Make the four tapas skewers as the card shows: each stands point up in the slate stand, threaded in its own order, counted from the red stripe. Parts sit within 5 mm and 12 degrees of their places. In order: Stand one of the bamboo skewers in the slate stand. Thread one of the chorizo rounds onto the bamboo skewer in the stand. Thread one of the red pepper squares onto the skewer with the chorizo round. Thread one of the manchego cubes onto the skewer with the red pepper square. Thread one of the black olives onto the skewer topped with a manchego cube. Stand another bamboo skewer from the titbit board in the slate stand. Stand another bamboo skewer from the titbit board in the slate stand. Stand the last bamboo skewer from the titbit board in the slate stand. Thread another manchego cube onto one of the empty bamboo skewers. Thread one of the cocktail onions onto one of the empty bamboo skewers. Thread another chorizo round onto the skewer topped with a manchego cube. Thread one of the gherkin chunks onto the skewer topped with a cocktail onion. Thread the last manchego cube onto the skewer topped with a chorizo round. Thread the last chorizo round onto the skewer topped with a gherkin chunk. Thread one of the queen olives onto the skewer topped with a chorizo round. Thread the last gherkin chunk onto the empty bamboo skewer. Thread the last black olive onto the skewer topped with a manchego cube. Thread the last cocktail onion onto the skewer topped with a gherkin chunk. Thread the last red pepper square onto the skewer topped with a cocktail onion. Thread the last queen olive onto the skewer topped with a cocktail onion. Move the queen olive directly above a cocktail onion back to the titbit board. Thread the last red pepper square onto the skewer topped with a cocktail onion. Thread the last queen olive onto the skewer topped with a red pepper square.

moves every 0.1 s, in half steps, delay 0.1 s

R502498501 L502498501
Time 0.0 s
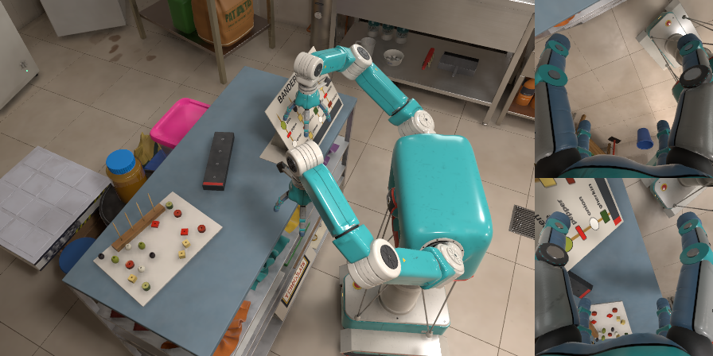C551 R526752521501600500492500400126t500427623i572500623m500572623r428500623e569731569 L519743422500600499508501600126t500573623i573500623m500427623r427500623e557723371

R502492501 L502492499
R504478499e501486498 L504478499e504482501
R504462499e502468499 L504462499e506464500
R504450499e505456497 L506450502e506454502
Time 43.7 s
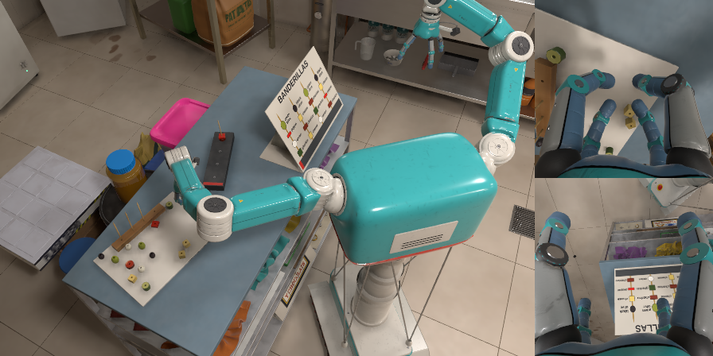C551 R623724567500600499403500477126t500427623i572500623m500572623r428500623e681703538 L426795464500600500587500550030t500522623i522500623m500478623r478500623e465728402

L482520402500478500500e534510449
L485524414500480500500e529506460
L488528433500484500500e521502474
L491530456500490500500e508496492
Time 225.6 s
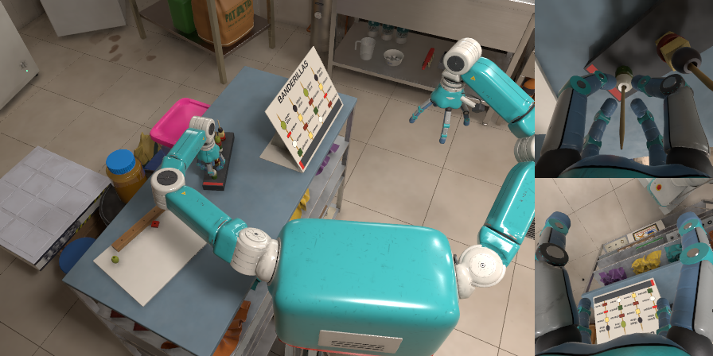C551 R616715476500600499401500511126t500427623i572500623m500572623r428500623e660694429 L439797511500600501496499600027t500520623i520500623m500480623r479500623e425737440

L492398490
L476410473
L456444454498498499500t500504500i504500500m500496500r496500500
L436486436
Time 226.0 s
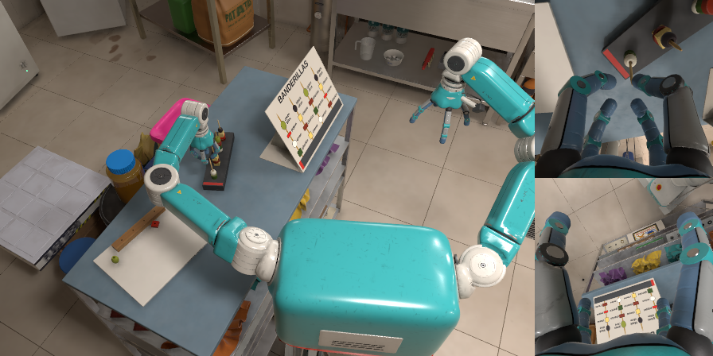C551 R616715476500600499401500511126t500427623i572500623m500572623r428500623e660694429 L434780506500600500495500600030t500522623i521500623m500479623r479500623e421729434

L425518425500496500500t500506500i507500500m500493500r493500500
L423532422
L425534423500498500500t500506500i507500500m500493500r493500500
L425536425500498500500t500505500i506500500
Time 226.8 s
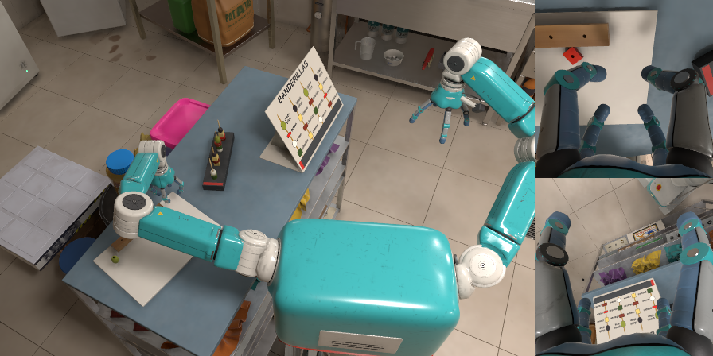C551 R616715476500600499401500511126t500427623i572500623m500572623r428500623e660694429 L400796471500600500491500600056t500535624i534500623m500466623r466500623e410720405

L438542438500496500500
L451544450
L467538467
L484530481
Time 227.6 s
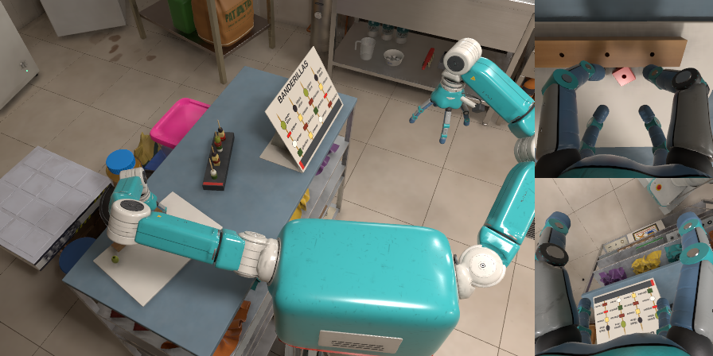C551 R616715476500600499401500511126t500427623i572500623m500572623r428500623e660694429 L390807462500600500490500599057t500535624i535500623m500465623r465500623e410719401

L513498491
L525504482500498500500
L529518476
L524530479500498500500
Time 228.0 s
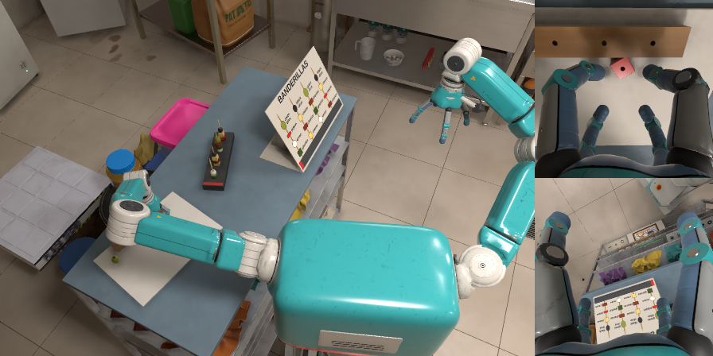C551 R616715476500600499401500511126t500427623i572500623m500572623r428500623e660694429 L394809459500600500489500599057t500535624i535500623m500465623r465500623e410718399

L514534487
L505532495
L501522498
L500512500t500495500i495500500m500505500r504500500
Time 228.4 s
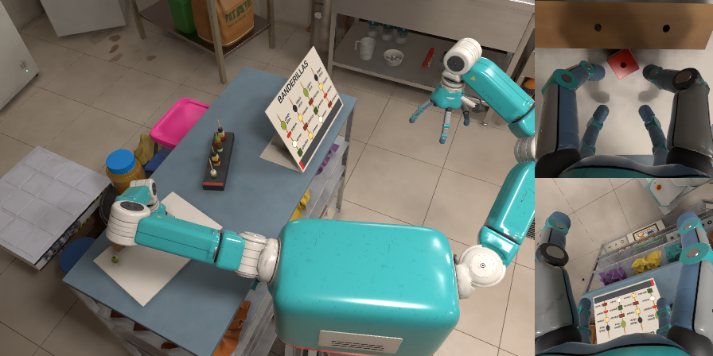C551 R616715476500600499401500511126t500427623i572500623m500572623r428500623e660694429 L396817457500600500488500599056t500535624i535500623m500465623r465500623e409720400

L498504501t500487500i487500500m500512500r512500500
L495500505t500497499i496500499m500504499r504500499
L493500504t500493498i489500497m500510497r510500497
L494500507t500489496i484500494m500516494r516500494
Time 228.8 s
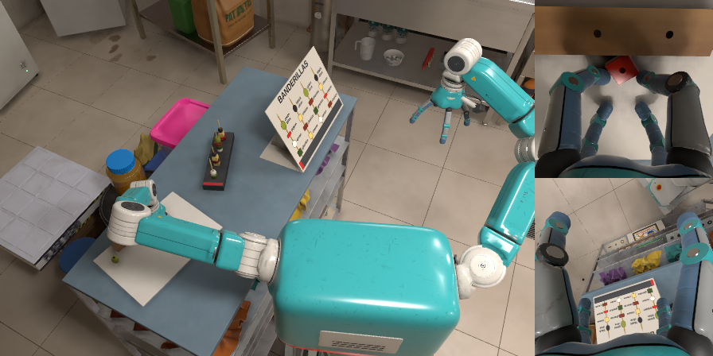C551 R616715476500600499401500511126t500427623i572500623m500572623r428500623e660694429 L395817458500600500488500599041t500528623i527500622m500473622r473500622e409721401

L495498503t500486496i482500494m500518494r518500494
Lt500491497i487500496
Lt500497500i497500500m500503500r503500500
Lt500502502i504500503m500496504r495500504
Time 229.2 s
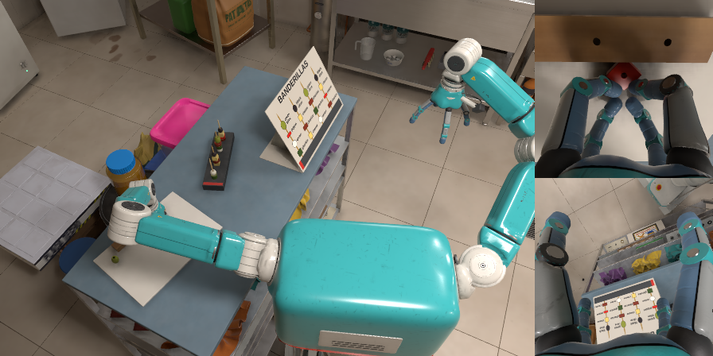C551 R616715476500600499401500511126t500427623i572500623m500572623r428500623e660694429 L395818458500600500488500599013t500515620i511500618m500489617r489500617e409722402

L500496500t500503502i506500503m500494504
Li505500503m500495503r495500503
L501496498
L509496488t500502501i503500502
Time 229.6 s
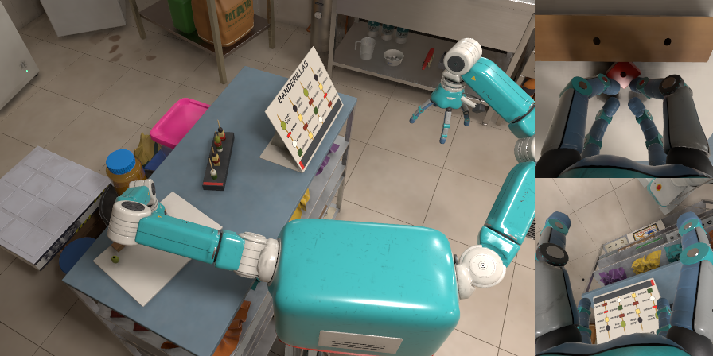C551 R616715476500600499401500511126t500427623i572500623m500572623r428500623e660694429 L395817458500600500488500599022t500518621i516500621m500483621r483500621e409721402

L518496478i504500502m500498501r498500501
L522496473t500504502i506500502m500494502r495500502
L522496473
L516498477m500496501
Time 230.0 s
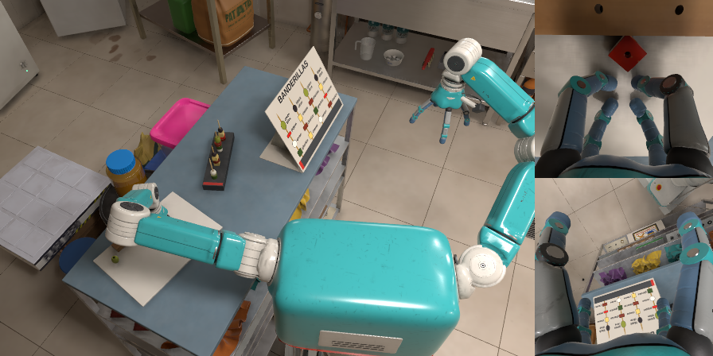C551 R616715476500600499401500511126t500427623i572500623m500572623r428500623e660694429 L399817453500600500488500599030t500522623i521500623m500479623r479500623e410718398

L510498484t500504500i505500500m500495500r495500500
Lt500512500i513500500m500486500r488500500
L501498496t500511500i515500500m500485500
L501498498i514500500m500486500
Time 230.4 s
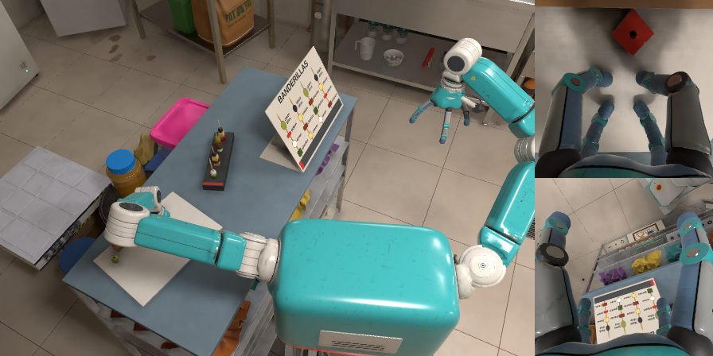C551 R616715476500600499401500511126t500427623i572500623m500572623r428500623e660694429 L400817452500600500488500599051t500532623i532500623m500468623r469500623e410717397

Li510500500m500490500
Lm500493500
Lm500496500
Li501500500m500499500
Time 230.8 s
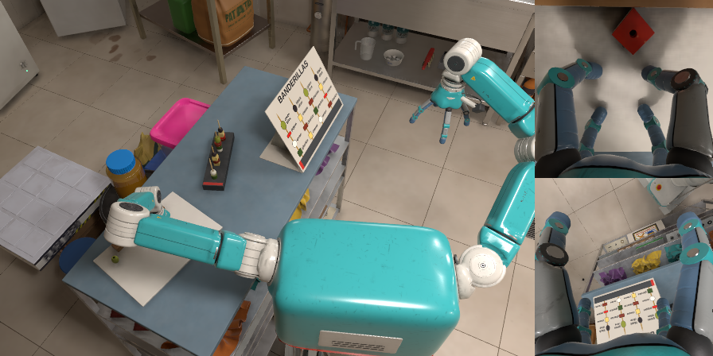C551 R616715476500600499401500511126t500427623i572500623m500572623r428500623e660694429 L400817452500600500488500599060t500534623i539500623m500460623r467500623e410717397

L500496500i499500500m500501500
L500486500m500502501
L500476500t500498500i498500501r501500500
L501474498500514500500i496500501m500504501
L500478500500528500500t500497500i496500500m500505500r503500500
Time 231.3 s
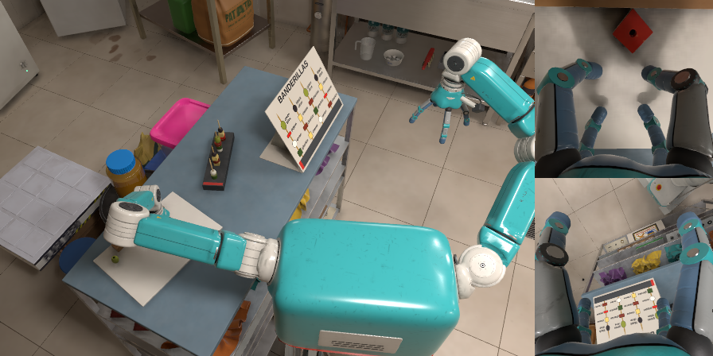C551 R616715476500600499401500511126t500427623i572500623m500572623r428500623e660694429 L400814452500600500492500600057t500532623i537500623m500462624r468500623e411715396

L498482501502534501500i495500500m500506500
L496484501502536501500t500497500i494500500m500506500r503500500
L495484503500536500500i495500500m500506500
L493484504500534500500t500497499i497500499m500504499r504500499
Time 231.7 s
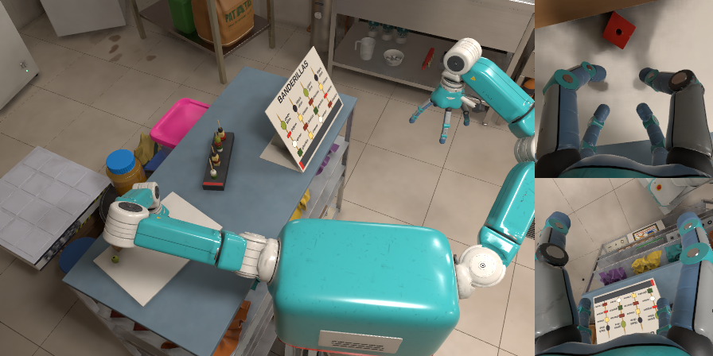C551 R616715476500600499401500511126t500427623i572500623m500572623r428500623e660694429 L400811452500600500515500599048t500530623i532500623m500468624r470500623e411714395

L490486506500534500500t500493498i492500497m500509497r510500497
L488488505500536500500t500499500i499500500m500502500r501500500
L490488506500536500500t500497499i495500499m500506499r504500499
L492488506500534500500t500499501i500500501m500501501r500500501
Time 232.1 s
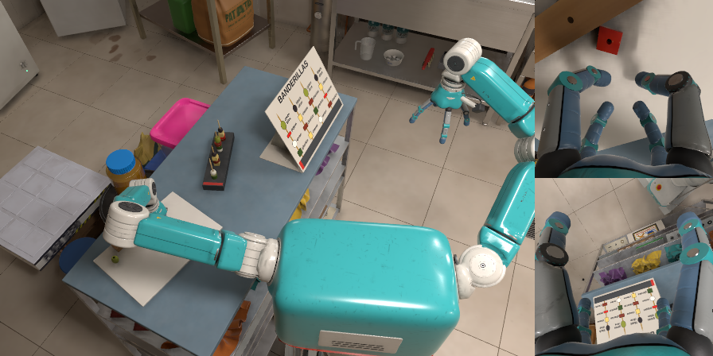C551 R616715476500600499401500511126t500427623i572500623m500572623r428500623e660694429 L398809454500600500544500590038t500526622i527500622m500474623r475500622e411714396

L490488508502534501500i497500501m500502501r501500501
L490490506502532501500t500498500i497500500m500503499r502500500
L495492503500518500500t500499500i498500500m500501500r500500501
L498496499500506500500i499500500
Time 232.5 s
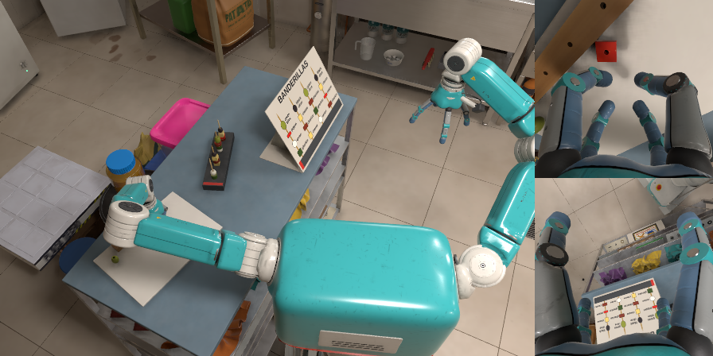C551 R616715476500600499401500511126t500427623i572500623m500572623r428500623e660694429 L396807455500600500561500579033t500523623i524500623m500477622r477500623e411714396

Lm500499501
L501498498
L500496500500498500500
L498494501500486500500
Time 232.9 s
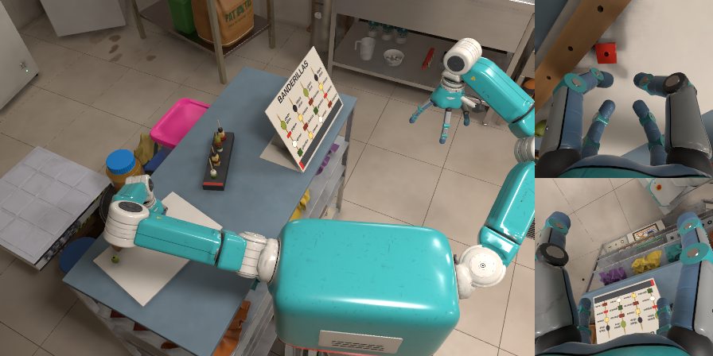C551 R616715476500600499401500511126t500427623i572500623m500572623r428500623e660694429 L396807455500600500562500579034t500523623i524500623m500476623r476500623e411714396

L495492503500474500500
L495494505500468500500
L494496507500466500500
L494496507500466500500
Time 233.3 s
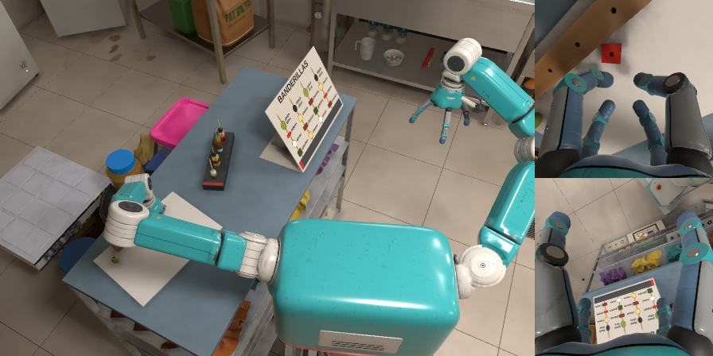C551 R616715476500600499401500511126t500427623i572500623m500572623r428500623e660694429 L395807456500600500546500589034t500523623i524500623m500476623r476500623e411715397

L494494507500468500500
L494496507500468500500
L494496507500468500500
L492496506501468498500
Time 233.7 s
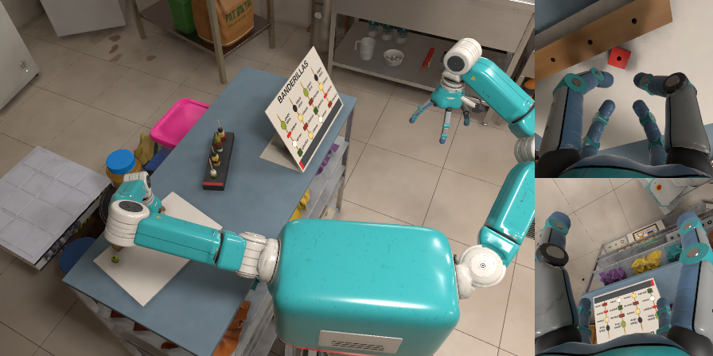C551 R616715476500600499401500511126t500427623i572500623m500572623r428500623e660694429 L394807458500600500523500597034t500523623i524500623m500476623r476500623e410716398

L492498506501468498500
L494498507498468499500
L495496505498468499500
L494496507500472500500
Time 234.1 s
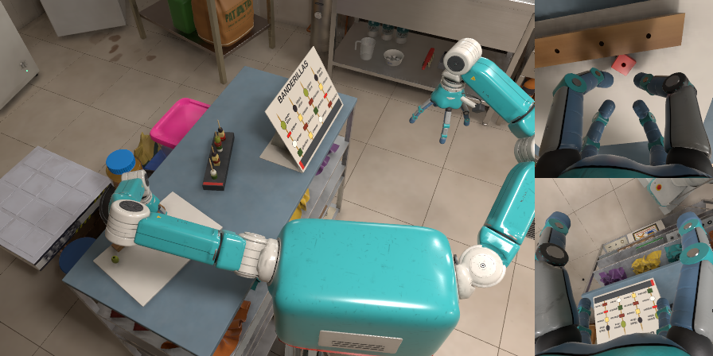C551 R616715476500600499401500511126t500427623i572500623m500572623r428500623e660694429 L392807459500600500498500600034t500523623i524500623m500476623r476500623e410718399

L492498506500476500500
L491500510
L491500512500496500500
L494500507
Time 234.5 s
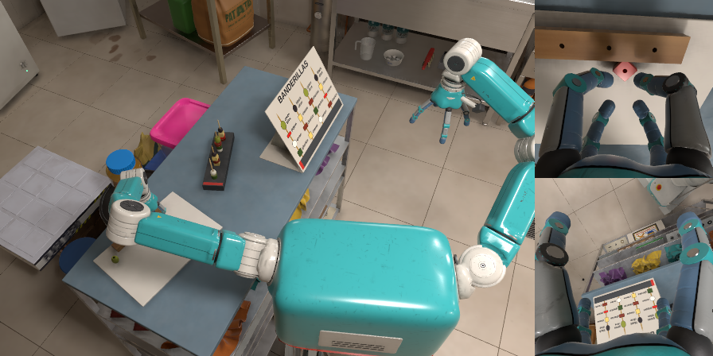C551 R616715476500600499401500511126t500427623i572500623m500572623r428500623e660694429 L390807462501600500484500599034t500523623i524500623m500476623r476500623e410720401

hold
hold
L501508482
L502520468
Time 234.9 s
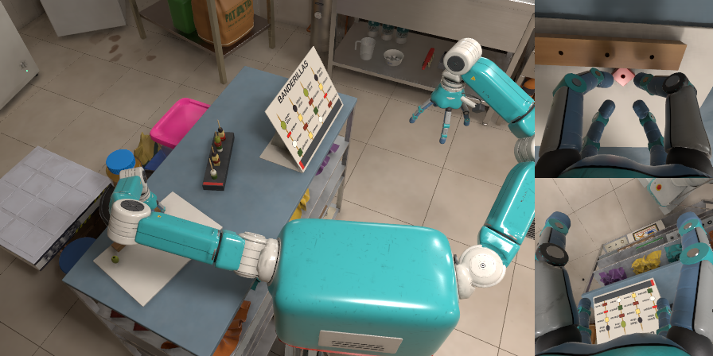C551 R616715476500600499401500511126t500427623i572500623m500572623r428500623e660694429 L390808461500600500484500599034t500523623i524500623m500476623r476500623e410720401

L504526468
L504528478
L501522490
L501514496
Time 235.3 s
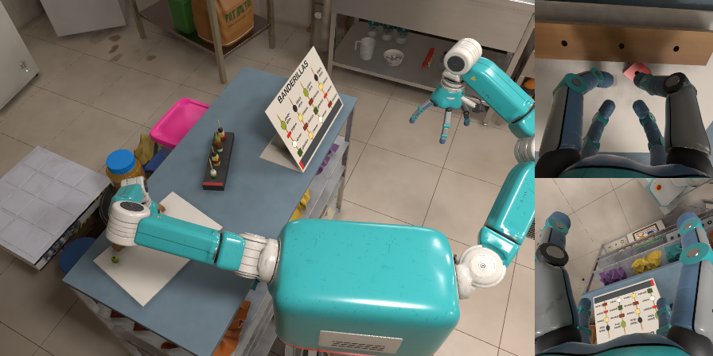C551 R616715476500600499401500511126t500427623i572500623m500572623r428500623e660694429 L391814456501600500485500599034t500523623i524500623m500476623r476500623e410720400

L501506498
hold
Lt500501501
L501500498500500500500
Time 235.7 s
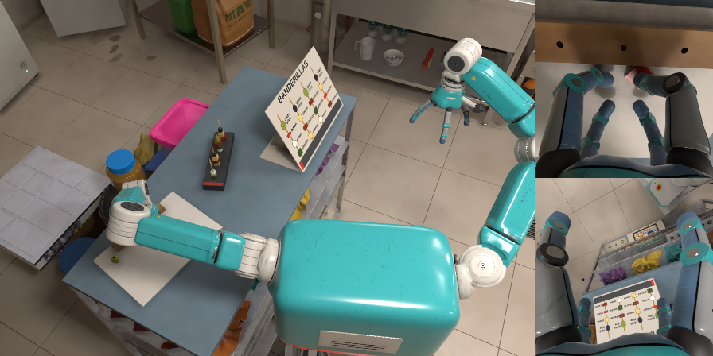C551 R616715476500600499401500511126t500427623i572500623m500572623r428500623e660694429 L391815456500600501484499599033t500523623i524500623m500476623r476500623e409720400

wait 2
L508500492
L516500486t500502501
L522500481
L522500481t500501500
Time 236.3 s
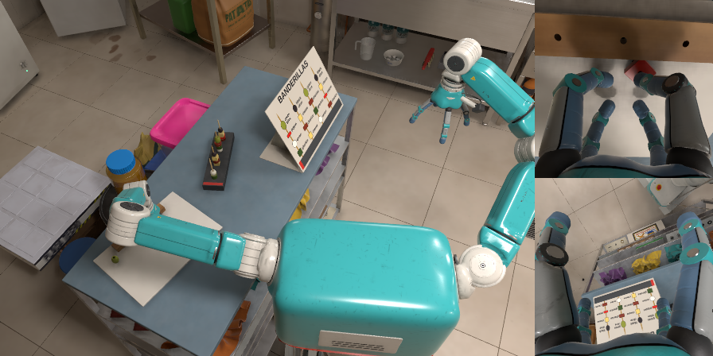C551 R616715476500600499401500511126t500427623i572500623m500572623r428500623e660694429 L393815455500600501485499599034t500524623i524500623m500476623r476500623e410718398

L519502482
L516498486
L511484490
L502468501
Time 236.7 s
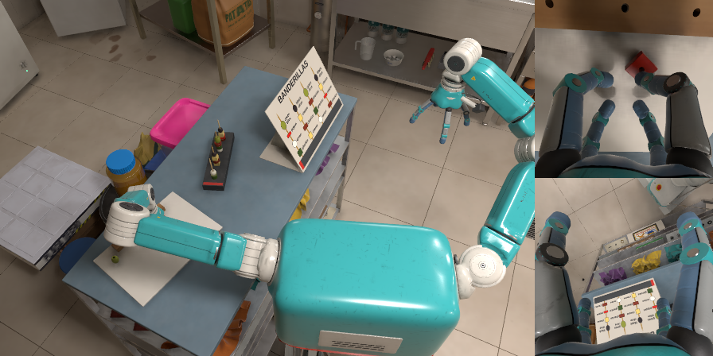C551 R616715476500600499401500511126t500427623i572500623m500572623r428500623e660694429 L397815451500600500485500599035t500525623i524500623m500476623r476500623e410715397

L498462516t500499500
L495466528
L495476528
L497484520
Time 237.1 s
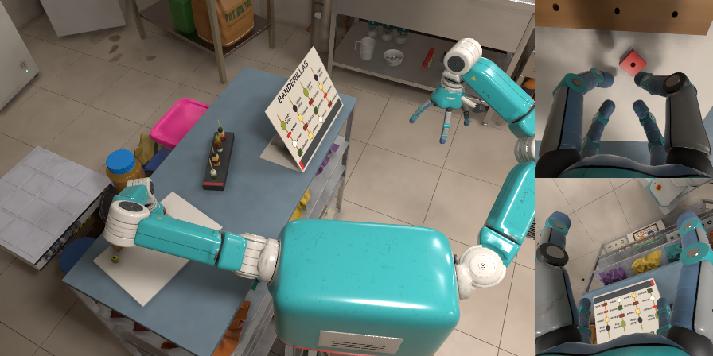C551 R616715476500600499401500511126t500427623i572500623m500572623r428500623e660694429 L396808456500600500484500599034t500524623i524500623m500476623r476500623e411715397

L500492508
hold
hold
hold
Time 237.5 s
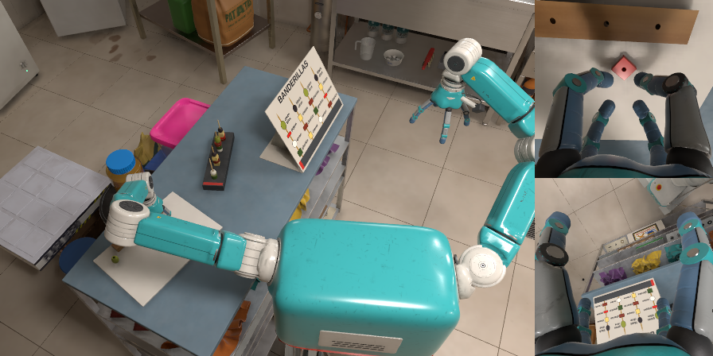C551 R616715476500600499401500511126t500427623i572500623m500572623r428500623e660694429 L396807457500600500484500599034t500524623i524500623m500476623r476500623e410716398

L493512504500504500500t500498499i498500500m500503499r503500499
L485528511500508500500t500494498i493500498m500509497r509500497
L487538509t500498499i499500499m500503499r503500499
L495538503t500495499i494500498m500506498r507500498
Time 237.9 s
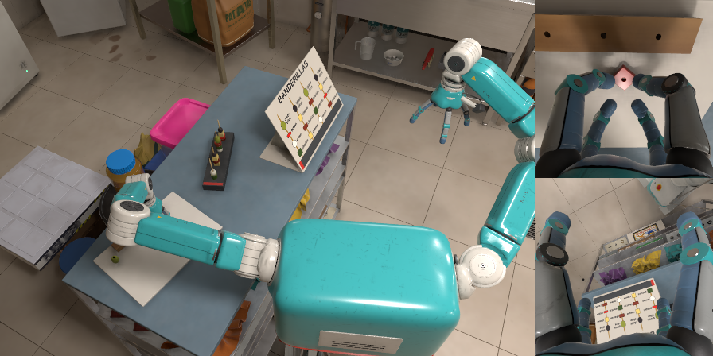C551 R616715476500600499401500511126t500427623i572500623m500572623r428500623e660694429 L394813459501600500488500599025t500520622i520500622m500481622r481500622e409720401

L500528500t500498501i498500501m500502501r502500501
L501516498
L501506498t500498501i499500502m500499502r499500502
Lt500499499i498500499m500502499r502500499
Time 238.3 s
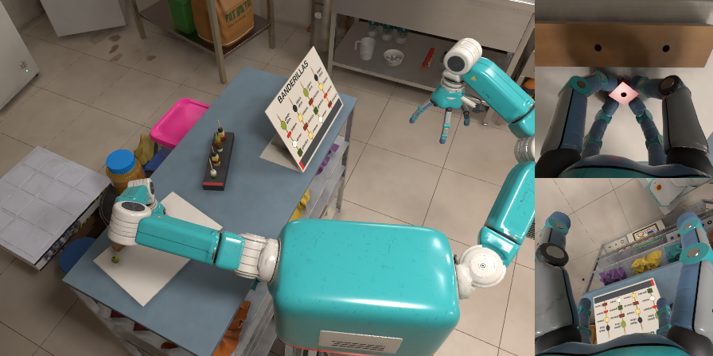C551 R616715476500600499401500511126t500427623i572500623m500572623r428500623e660694429 L394817459500600500488500599022t500518623i518500623m500482623r482500623e409722402

Lt500495497i492500496m500508496r509500496
Lt500491495i487500493m500514492r514500492
Lt500490495i487500493m500514493r514500493
Lt500491496r513500494
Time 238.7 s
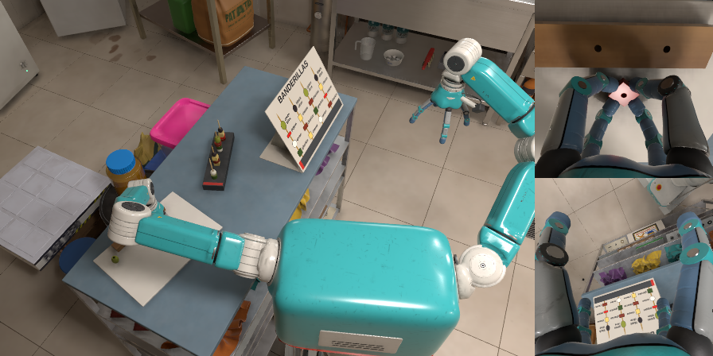C551 R616715476500600499401500511126t500427623i572500623m500572623r428500623e660694429 L394818459500600500488500599019t500517622i517500621m500484621r484500622e409722402

L501494498i488500494r512500494
L501478498
L500456500
L506428508500502500500
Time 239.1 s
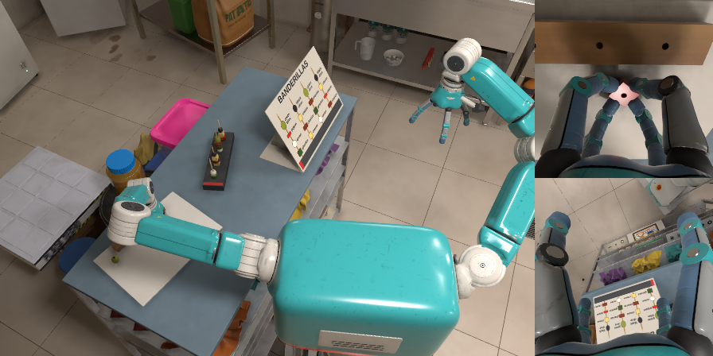C551 R616715476500600499401500511126t500427623i572500623m500572623r428500623e660694429 L394814459500600500488500599019t500517622i517500621m500484621r484500622e409720401

L516414517500504500500
L536420538500508500500
L551438557500512500500
L561450568500512500500
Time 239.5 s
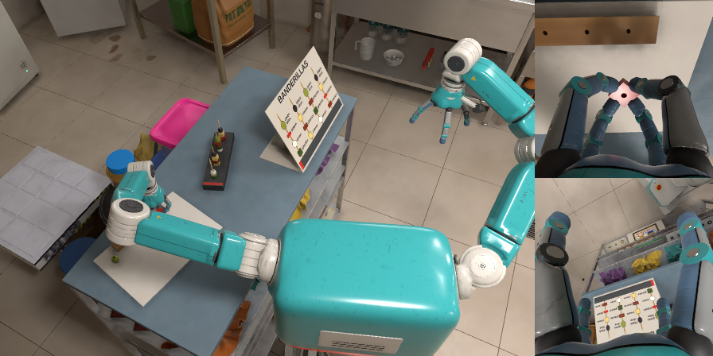C551 R616714476500600499401500511126t500427623i572500623m500572623r428500623e660694429 L401798467500600500494500600019t500517622i517500621m500484621r484500622e410717401

L562454570500512500500
L564456570500512500500
L564456570500512500500
L564456570500512500500
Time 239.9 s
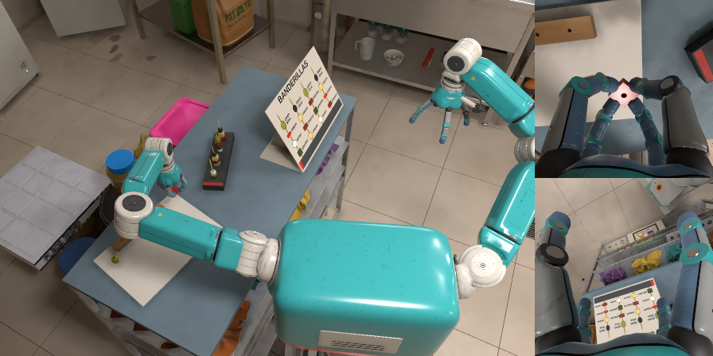C551 R616715476500600499401500511126t500427623i572500623m500572623r428500623e660694429 L416788485500600500503500600019t500517622i517500621m500484621r484500622e411725411

L564456570500512500500e521524572
L564456570500512500500
L563456568500510500500
L558460563500510500500
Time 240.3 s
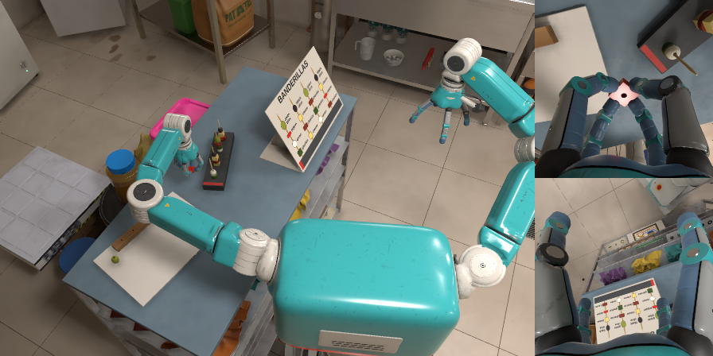C551 R616715476500600499401500511126t500427623i572500623m500572623r428500623e660694429 L428780498500600500511500599019t500517622i517500621m500484621r484500622e416730427

L550464554502510501500
L539470541502508501500
L529478530500504500500
L520484520500502500500
